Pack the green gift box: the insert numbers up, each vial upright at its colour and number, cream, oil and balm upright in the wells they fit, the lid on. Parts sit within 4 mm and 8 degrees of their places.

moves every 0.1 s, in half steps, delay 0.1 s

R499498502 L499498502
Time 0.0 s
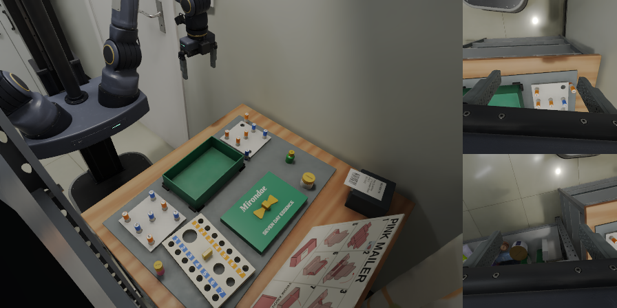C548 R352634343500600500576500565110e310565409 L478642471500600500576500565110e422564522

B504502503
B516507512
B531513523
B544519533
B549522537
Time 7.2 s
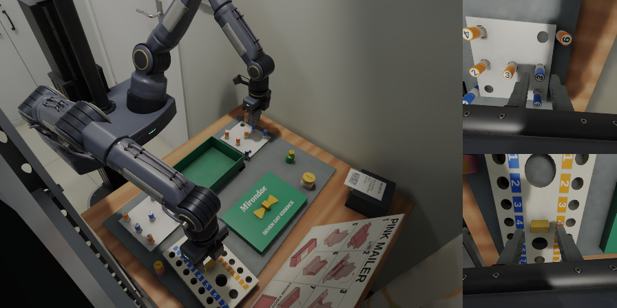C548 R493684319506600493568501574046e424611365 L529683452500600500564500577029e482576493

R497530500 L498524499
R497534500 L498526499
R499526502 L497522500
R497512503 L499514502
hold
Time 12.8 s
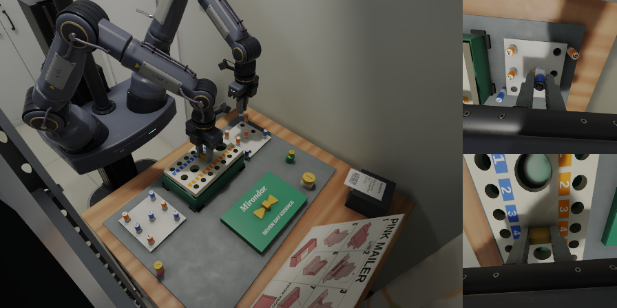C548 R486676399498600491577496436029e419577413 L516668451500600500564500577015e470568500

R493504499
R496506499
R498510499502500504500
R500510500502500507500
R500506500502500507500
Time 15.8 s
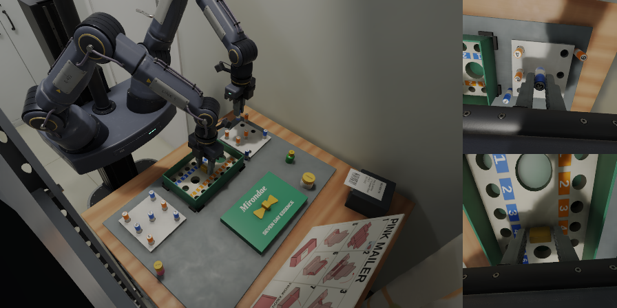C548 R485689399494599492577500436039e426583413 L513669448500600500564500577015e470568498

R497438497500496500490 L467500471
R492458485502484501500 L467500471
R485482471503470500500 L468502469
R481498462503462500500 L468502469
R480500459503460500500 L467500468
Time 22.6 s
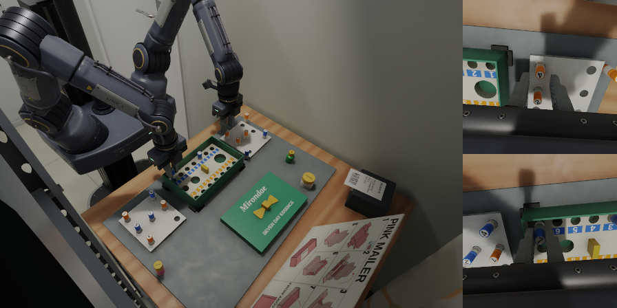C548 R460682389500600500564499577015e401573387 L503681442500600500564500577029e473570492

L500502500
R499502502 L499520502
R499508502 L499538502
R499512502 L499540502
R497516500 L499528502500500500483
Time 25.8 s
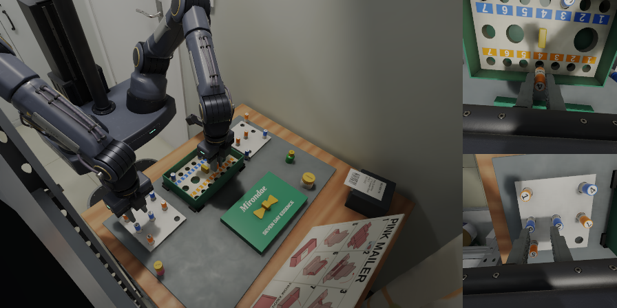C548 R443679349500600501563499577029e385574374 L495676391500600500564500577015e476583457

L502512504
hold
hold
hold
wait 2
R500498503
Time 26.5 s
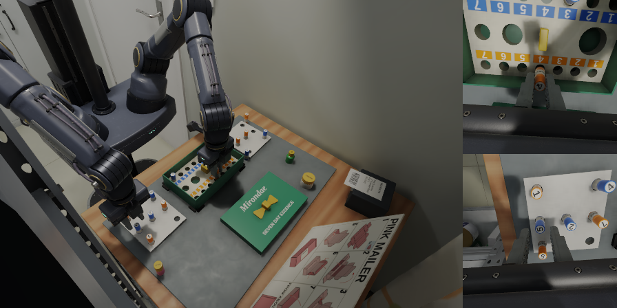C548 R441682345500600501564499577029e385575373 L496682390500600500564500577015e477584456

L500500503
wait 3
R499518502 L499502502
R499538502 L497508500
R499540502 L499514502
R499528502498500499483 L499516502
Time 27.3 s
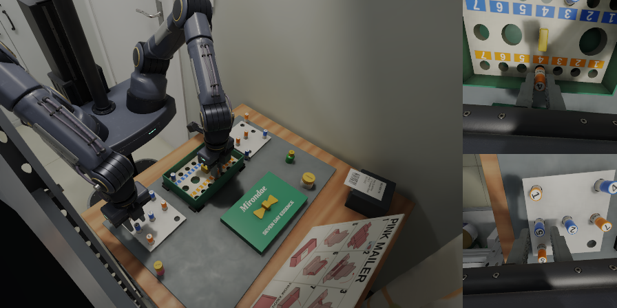C548 R441686345500600501563499577029e387576372 L495683390500600500564500577015e477585456

R499516502 L499522504
L500526503
L500520503
L499508502
hold
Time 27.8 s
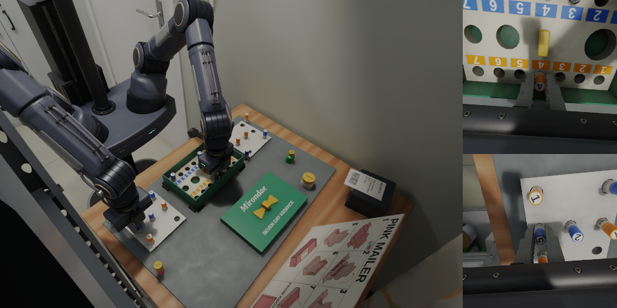C548 R441690345501600500563500577015e389577370 L495689390500600500564500577015e478587454

R500498503500500500496
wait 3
R499486502 L499498502498500499510
R499470502 L499498502498500499504
R499446502 L500496503
R500432503 L500494503
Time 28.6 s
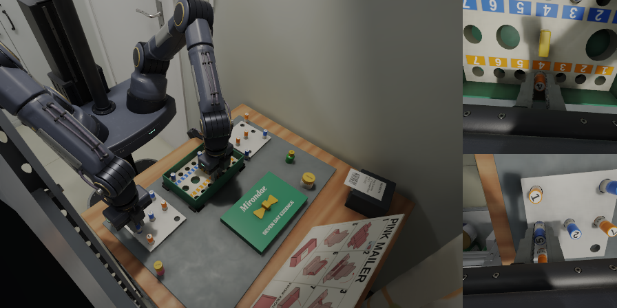C548 R441687345501600500563499577015e388576371 L495689390501600499564500577015e478587454

R507430517 L499482502
R516440533 L499470502
R527460554 L499454502
R535480569 L506446502500500500535
R539494577 L540458500497500497500
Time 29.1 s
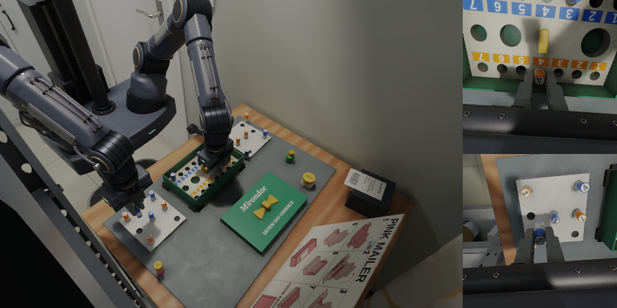C548 R444672351501600500563499577015e383571377 L495683390501600500564500577019e476584456

R540498578 L579478501495500493500
R540498578 L606494503492498491500
R540498578 L615498503491500489500
R540498578 L618498502491500489500
R540500578 L616500501492500491500
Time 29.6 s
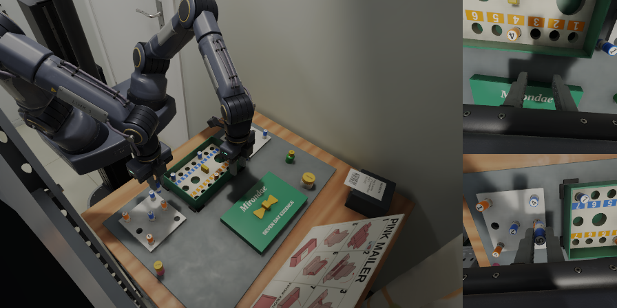C548 R455671371500600500564500577015e389570383 L516678391506600495564500577043e481587459

R540498578 L618500500492500491500
R540498578 L616498501491500489500
R539500577 L615498500491500489500
R536504574503500500500 L615498500491500489500
R529516561 L615500500492500491500
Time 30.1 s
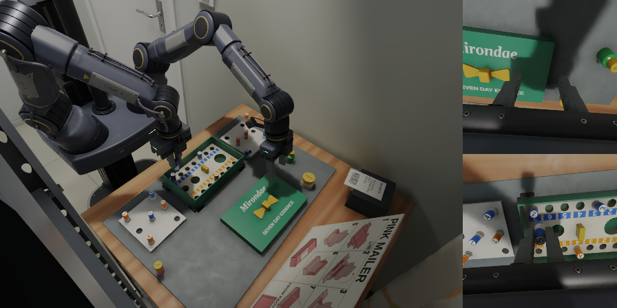C548 R464671389500600500564500577015e399571389 L543678391514598488564500577054e491598458

R521528543 L609504500492500491500
R511544523e537518501 L584518499491500489500
R503552508e532520494 L551526500492500488500
R496536502e521514494 L523518499
R496514499e508508497
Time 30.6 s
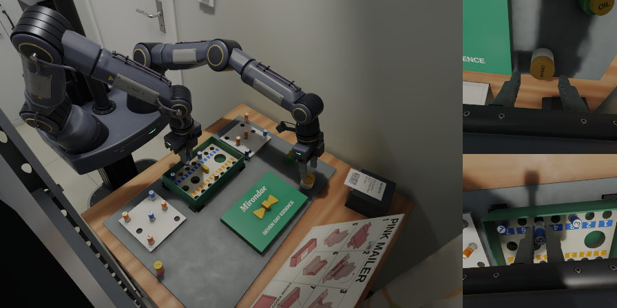C548 R471679401500600501563499577015e408574392 L570681391521596482564500577054e499616454

R498498499498500499500e501502498
hold
hold
L499498502
hold
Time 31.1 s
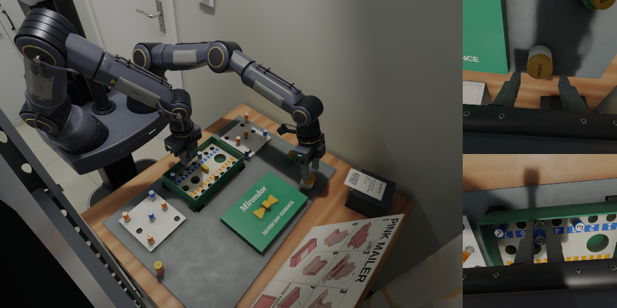C548 R470682401501600501563499577015e409575392 L572682391524595481564500577054e499617454

R496500499
R497500497
R497498497
hold
hold
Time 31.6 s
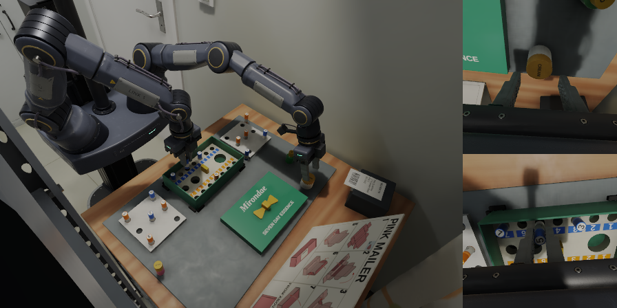C548 R470682401501600501563499577015e409575392 L572682391524595481564500577054e499617454

hold
R499504502 L497518500
R497510503 L496538499
R499514502 L497542500
R497516500 L497528500498500499493
R497522500 L497514500
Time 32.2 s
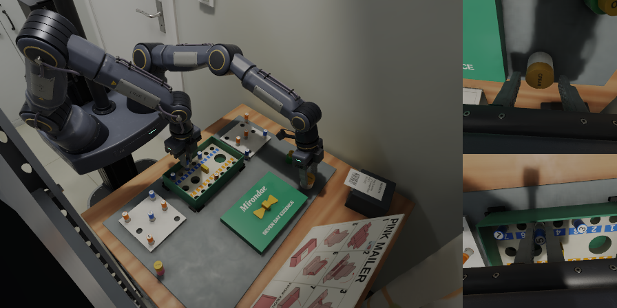C548 R470684401501600501563499577015e410576392 L572688391524595481564500577054e500619454

R496528502
R499520502
hold
L496498502
hold
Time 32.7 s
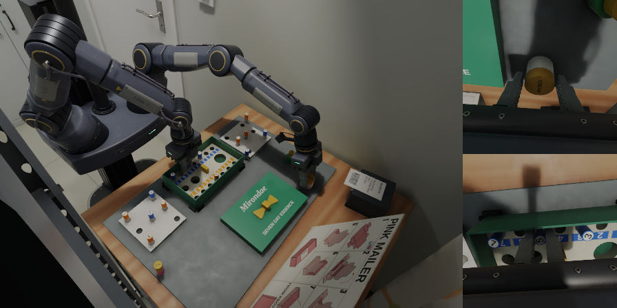C548 R470689401501600501563499577015e412577392 L572691391524595480564500577047e500619454

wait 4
L497498500
R497500500
hold
hold
L497498500500500500497
L497498500500500500496
hold
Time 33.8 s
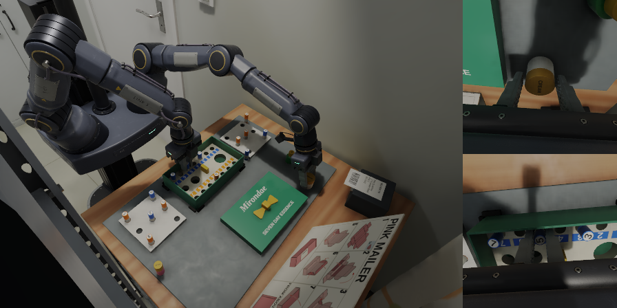C548 R470689401501600501563499577015e412577392 L572691391524595480564500577047e500619454

hold
L496498502500500500497
hold
L497498500500500500497
hold
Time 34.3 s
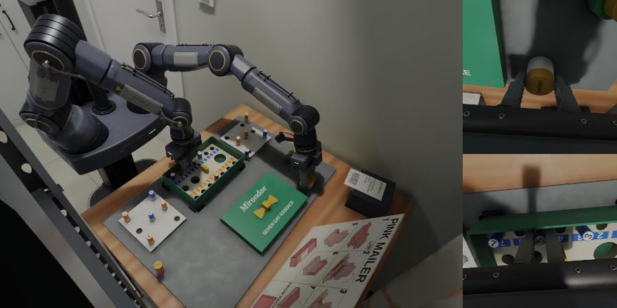C548 R470689401501600501563499577015e412577392 L572691391524595480564500577040e500619454

hold
hold
R497498500500500500510 L497484500
R497498500500500500504 L496468502
L496444502
R499494502 L493430502
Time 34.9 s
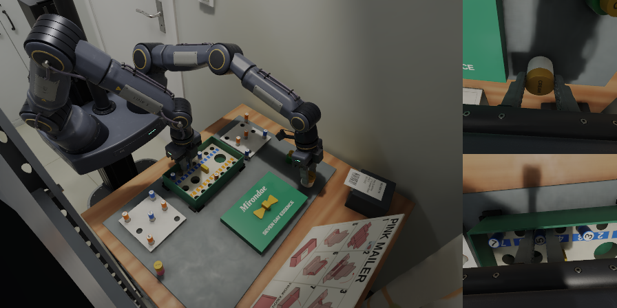C548 R470689401500600501563499577015e412577392 L572687391524595480564500577039e500618454

R499482502 L478424507500510500500
R499468502 L453436514500520500500
R497454500 L425458525500526500500e484410561
R497446495500500500510 L407480530500528500500
R488460465 L401494533500528500500
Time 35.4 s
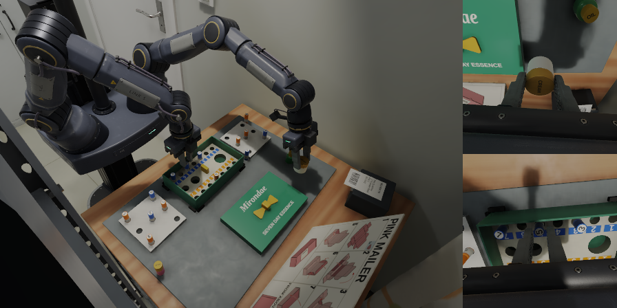C548 R470682401501600501563499577019e409575392 L560672394521595477574500567039e496602462

R477480435 L400498532500526500500
R470494410 L398500530502526501500
R468498403 L397500532502528501500
R468500400 L399500533502528501500
R468498403 L401498533500526500500
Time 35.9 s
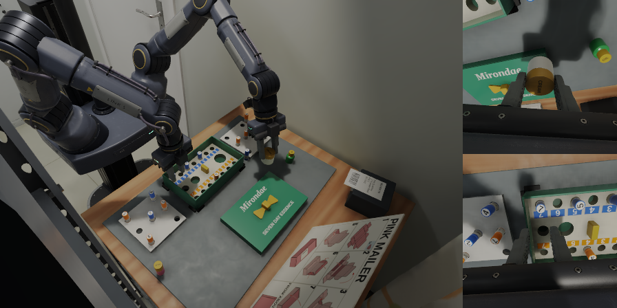C548 R464678382500600501563499577029e401574385 L534672402515595472588499547039e488584477

R468498403 L401498533500526500500
R467500401 L400498532502528501500
R467500399 L399500533502528501500
R468498403 L403502532502526501500
R470500401 L415514527500526500500
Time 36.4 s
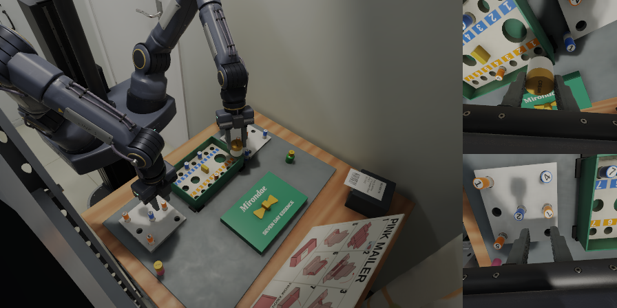C548 R457678355500600501563499577029e394576376 L509672410508595470597499524039e480575488

R470506407 L436528521500526500500
R477516429 L464546514500516503500
R485524457497500500500 L486552507500506503500
R493518481 L497536503
L499512502
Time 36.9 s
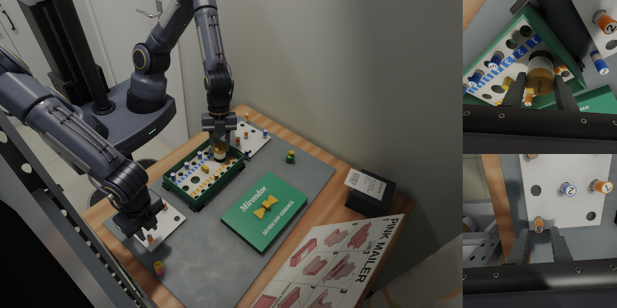C548 R451682337500600500563500577029e393580368 L497682413503595469600500510039e479575489

hold
hold
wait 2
R500498503 L502498501
hold
R500498503
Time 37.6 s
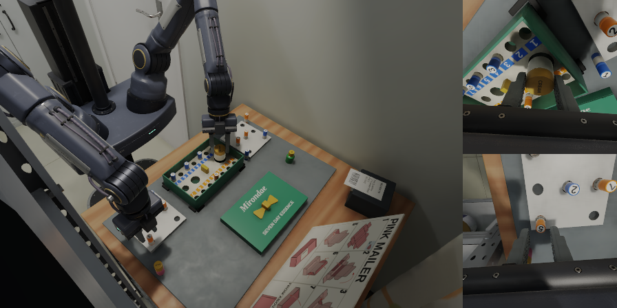C548 R451682337500600500563500577029e393580368 L498683413503595469600500510039e480575489

hold
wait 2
R497520503 L499504502
R497538503 L499508502
R499542502 L499512502
R500528500500500500483 L499514502498500499500
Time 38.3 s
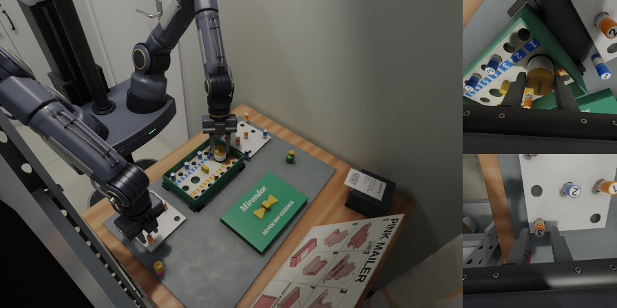C548 R451686337500600500563500577029e394582367 L498684413503595469600500510039e481576488

R497516500 L499522502
R497506500 L499528502
L499520502
hold
hold
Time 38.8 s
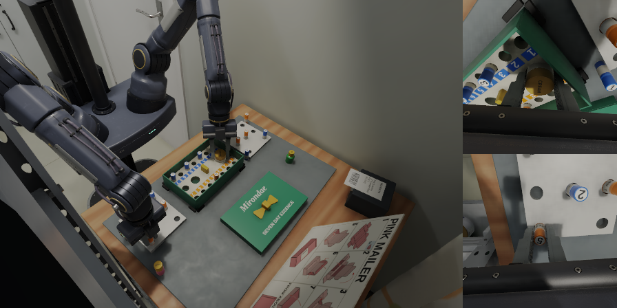C548 R451690337500600500563500577018e396584366 L498689413504595469600499510039e482577485

hold
R499498502500500500497
R499498502500500500497
R499498502500500500497
R499498502500500500497
R499498502500500500497
R500496503 L499500502500500500506
R500484503
R500468500
R500448500 L500496503
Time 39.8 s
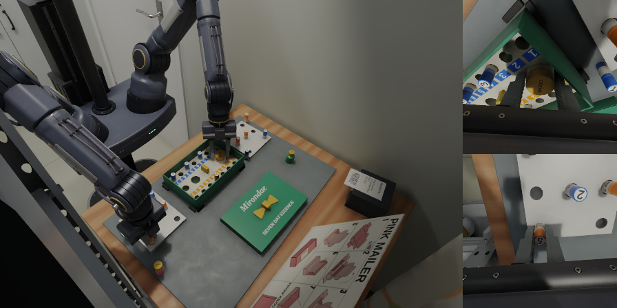C548 R451689337500600500563500577015e396583366 L498690413504595469600499510045e483577485

R500434506 L500492503
R513428519 L500482503
R528436535 L500470503
R543458554 L499454502
R552482568 L503446503502498501497
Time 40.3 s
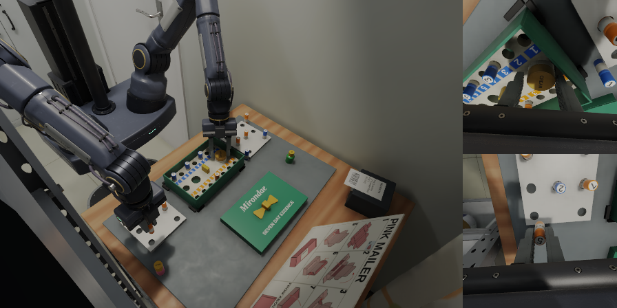C548 R454674340500600500563500578015e392578371 L498686414504595469600499510045e481576487

R560496574 L525454517506486502500
R560500574 L550474536509472505500
R560500574 L567490548512466508500
R561498575 L574498555513464506497
R563498577500500497500e544512520 L580500557513464506500
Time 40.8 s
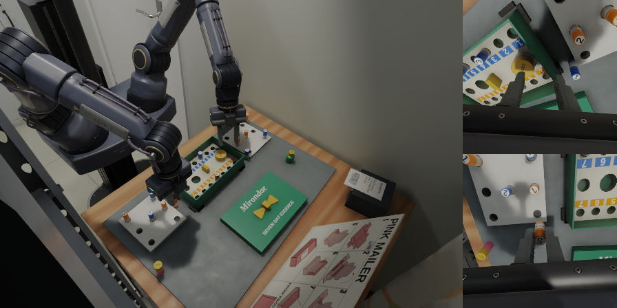C548 R468672357500600500563500577015e401578378 L505678418505596474597502523042e479574492

R560498574 L579500556513464506497e521516503
R557500572 L576500556513464506500
R558504573 L576500556513464506497
R549514562 L577502555513464506500
R535528545 L571506552513466506497
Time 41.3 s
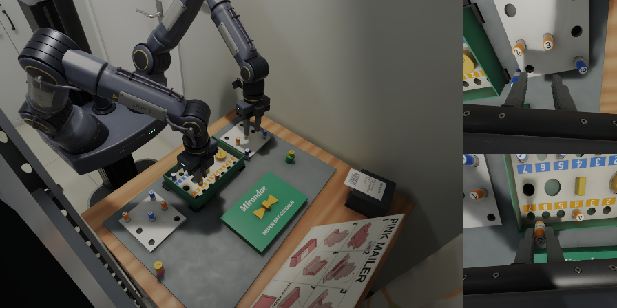C548 R486672378501600500563500577015e413582385 L528678435504599488583503556034e483577493

R519546524 L554514542515466508500
R505554510 L531520525513468506500
R497536500 L511516509509478502500
R496512499 L500504503
hold
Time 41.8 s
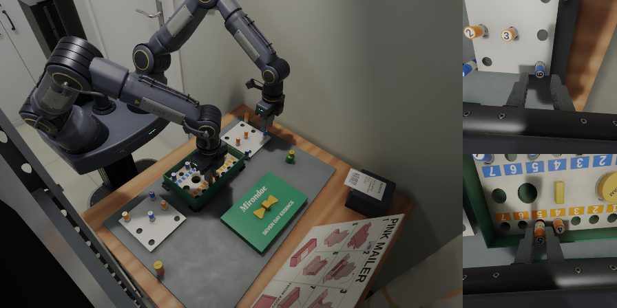C548 R491682385500600500563500577015e421587387 L540682444500600500564500577031e489582489

L497498500500500500497
hold
hold
hold
hold
